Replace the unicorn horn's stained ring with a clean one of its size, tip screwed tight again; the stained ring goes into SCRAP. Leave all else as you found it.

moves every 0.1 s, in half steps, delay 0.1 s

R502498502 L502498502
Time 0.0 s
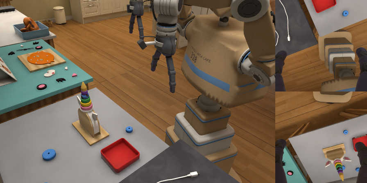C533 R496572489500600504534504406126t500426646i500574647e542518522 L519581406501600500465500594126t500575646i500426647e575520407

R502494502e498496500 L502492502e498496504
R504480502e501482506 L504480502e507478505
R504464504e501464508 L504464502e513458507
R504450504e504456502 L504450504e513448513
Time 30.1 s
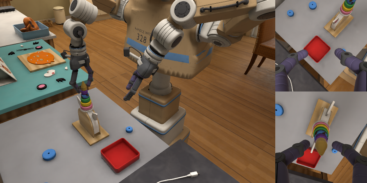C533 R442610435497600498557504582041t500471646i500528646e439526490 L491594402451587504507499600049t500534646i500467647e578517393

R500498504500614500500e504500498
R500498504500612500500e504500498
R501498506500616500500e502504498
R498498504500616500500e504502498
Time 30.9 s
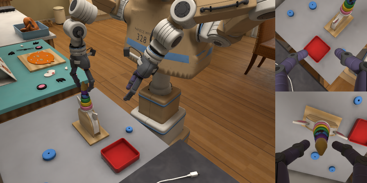C533 R442610438498600504577504436041t500471646i500528646e438527490 L491594402451587504507499600049t500534646i500467647e578517393

R500498504500614500500e504500498
R500498504500614500500
R500498504500614500500e502506496
R500498504500606500500
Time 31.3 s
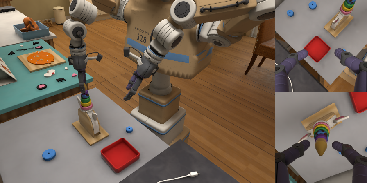C533 R443610438501600505506504400041t500471646i500528646e438527490 L491594402451587504507499600049t500534646i500467647e578517393

R500496504498568502500
R500498504498528500500
R500498504
hold
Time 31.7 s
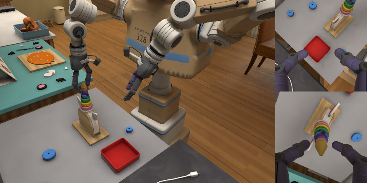C533 R444610438502600503465504406041t500471646i500528646e437528490 L491594402451587504507499600049t500534646i500467647e578517393

Rt500505500i500496500
hold
Rt500505500i500495500
Rt500505500i500496500
Rt500505500i500496500
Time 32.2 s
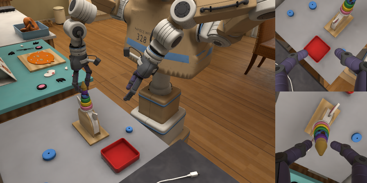C533 R444610438502600503466504406032t500476646i500525646e437528490 L491594402451587504507499600049t500534646i500467647e578517393

Rt500505500i500496500
Rt500505500i500496500
Rt500505500i500496500
Rt500501500i500496500
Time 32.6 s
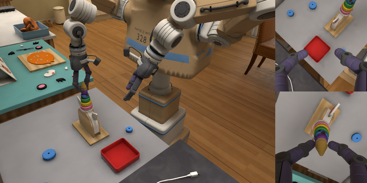C533 R444610438502600503466504406021t500482646i500520646e437528490 L491594402451587504507499600049t500534646i500467647e578517393

Rt500503499i500497499
Rt500508497i500489496
Rt500514494i500482492
R500498504500492500500t500514494i500480492
R500498504500454500500t500514494i500480492
R500496504500412500500e516480500
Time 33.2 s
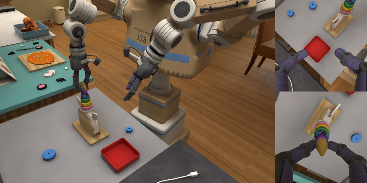C533 R443610438502600503471504404017t500484645i500518646e437528490 L491594402451587504507499600049t500534646i500467647e578517393

R500496504500390500500
R500496504500382500500
R500496504500384500500
R500496504500386500500
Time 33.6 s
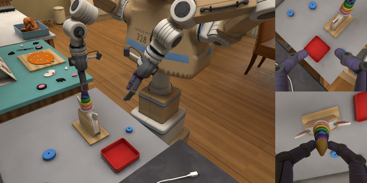C533 R442610438499600504547504412017t500484645i500518646e440524491 L491594402451587504507499600049t500534646i500467647e578517393

R500496504500384500500
R500496504500382500500
R500498504500382500500e504500498
R500496504500384498500
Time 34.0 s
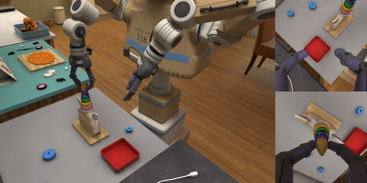C533 R442610437496600502597504475017t500484646i500518646e443520491 L491594402451587504507499600049t500534646i500467647e578517393

R500498504500384498500e500506496
R500498504500384500500e502506496
R500498504500382500500e498508496
R500496504500384500500
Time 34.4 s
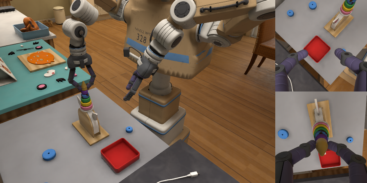C533 R442610436496600499583503556017t500484646i500518646e443520491 L491594402451587504507499600049t500534646i500467647e578517393

R500498504500386500500e502502498
R500496504500382500500e500506498
R500496504500384498500e498508498
R500496504500386498500e500504498
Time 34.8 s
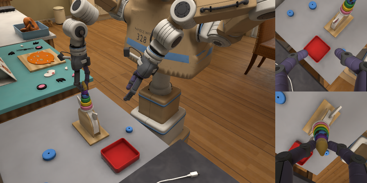C533 R443610435498600497514503599017t500484646i500518646e443520491 L491594402451587504507499600049t500534646i500467647e578517393

R500496504500384500500
R500496504498384500500e502502498
R500498504498386500500e498508496
R500498504500386500500e498508496
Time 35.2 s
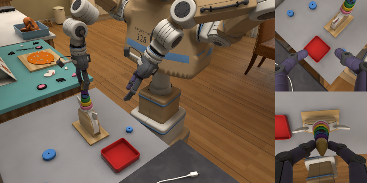C533 R445610436502600497437504577017t500484646i500518646e443520492 L491594402451587504507499600049t500534646i500467647e578517394

R500498504500382500500
R500496502500382498500e506498497
R500496504500384500500
R498496504500390500500t500510496i500485494
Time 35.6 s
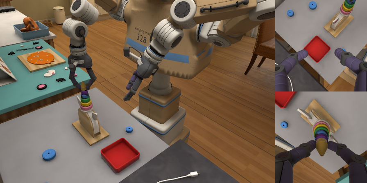C533 R445610437504600499400504505017t500484646i500518646e443519492 L491594402451587504507499600049t500534646i500467647e578517394

R500496504500434500500t500504499i500495499
R500496504500480500500t500499500i500501500
R500498504500504500500t500497500i500503500
R500498502500516500500t500495500i500505500
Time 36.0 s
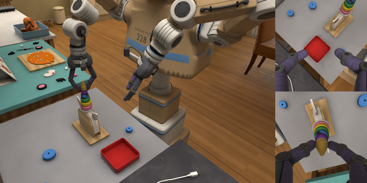C533 R445609438503600501406504467020t500483646i500519646e445517492 L491594402451587504507499600049t500534646i500467647e578517394

R500498502498552500500t500488500i500511500
R500498504498588500500t500490500i500508500
R500498504500606500500i500505500
R498498504500610500500
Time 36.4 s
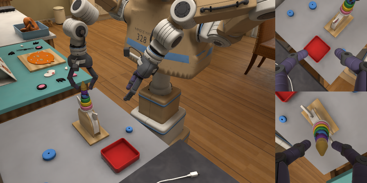C533 R445610437504600499400504500038t500473646i500527646e444519492 L491594402451587504507499600049t500534646i500467647e578517393

R500498504500614500500
R500498504500610500500
R500498504500612500500
R500498504500612500500
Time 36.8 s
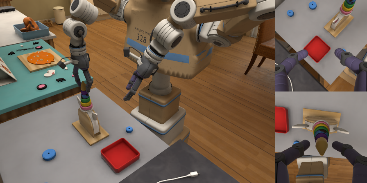C533 R444610435502600497438504578041t500471646i500528646e440523491 L491594402451587504507499600049t500534646i500467647e578517393

R500498504500610500500
R500498504500612500500e501508494
R500498504502612502500
R500496504500604502500e510498495
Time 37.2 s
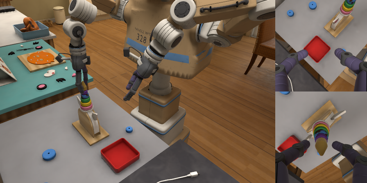C533 R443609435499600496513504599041t500471646i500528646e438527491 L491594402451587504507499600049t500534646i500467647e578517393

R500498504500566500500
R500498504500526500500
hold
hold
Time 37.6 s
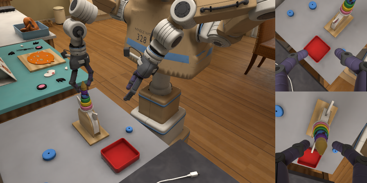C533 R443610435497600498551503586041t500471646i500528646e439526490 L491594402451587504507499600049t500534646i500467647e578517394

R500498504500546500500e502502498
R500498504500592500500e500502500
R500498504500614500500e500504498
R500498504500616500500e500506498
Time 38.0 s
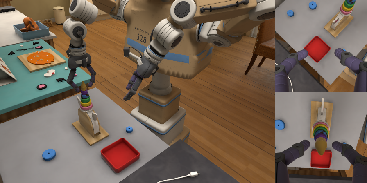C533 R442610436496600499581503558041t500471646i500528646e439526490 L491594402451587504507499600049t500534646i500467647e578517393

R500498504500616500500e500506498
R498498504500618500500e502504498
R498496504500616500500e504502496
R500496504500614502500e504504496
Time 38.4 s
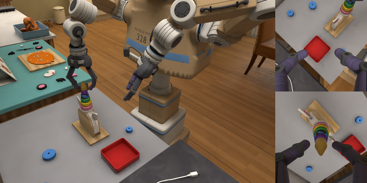C533 R441610437497600502597504478041t500471646i500528646e438527490 L491594402451587504507499600049t500534646i500467647e578517394

R502498504500614502500e502504498
R500498504500610500500e502502498
R500498504500570500500
hold
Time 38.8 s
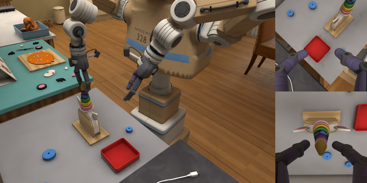C533 R442609438498600504559504420041t500471646i500528646e439527490 L491594402451587504507499600049t500534646i500467647e578517393

hold
R500496504498500500500
hold
hold
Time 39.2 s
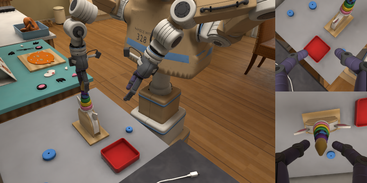C533 R442609438499600504549504413041t500471646i500528646e438527490 L491594402451587504507499600049t500534646i500467647e578517393

Rt500504500i500497500
Rt500503499i500495499
R498500504t500503500i500497500
Rt500503499i500496499
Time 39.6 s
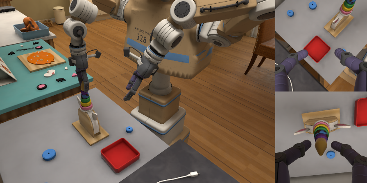C533 R442609438499600504550504413035t500474645i500525646e438527490 L491594402451587504507499600049t500534646i500467647e578517393

Rt500499501i500501501
Rt500503499i500495499
Rt500503501i500497501
Rt500504500i500496500
Rt500503501i500497501
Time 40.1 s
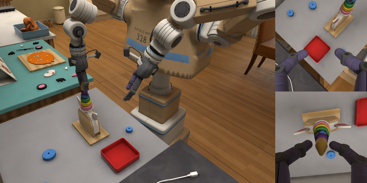C533 R442610438499600504550504413031t500476645i500523646e438527490 L491594402451587504507499600049t500534646i500467647e578517393

Rt500504500i500496500
Rt500505500i500496500
Rt500505500i500495500
Rt500502500i500500499
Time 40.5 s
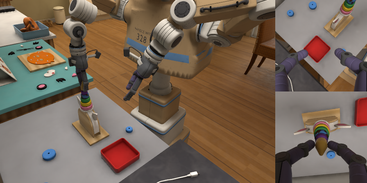C533 R442610438499600504550504413021t500481646i500519647e438527490 L491594402451587504507499600049t500534646i500467647e578517393

Rt500503499i500494498
Rt500506497i500489496
Rt500509496i500484494
hold
Rt500509497
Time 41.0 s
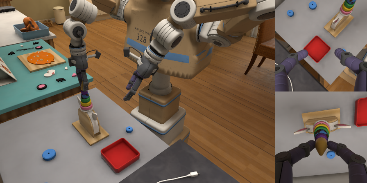C533 R442610438499600504550504413018t500483646i500517646e438527490 L491594402451587504507499600049t500534646i500467647e578517393

R500496504i500486495
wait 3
R500494504
R500494504500492500500
R500494504500454498500
R500496504500412498500
R500496504500390500500e518478502
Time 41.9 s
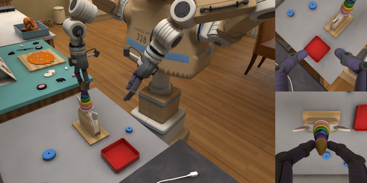C533 R442609438499600504567504426017t500483646i500517646e438526490 L491594402451587504507499600049t500534646i500467647e578517393

R500496504500386500500
R500496504500388500500
R500496504500386500500
R500496504500386500500
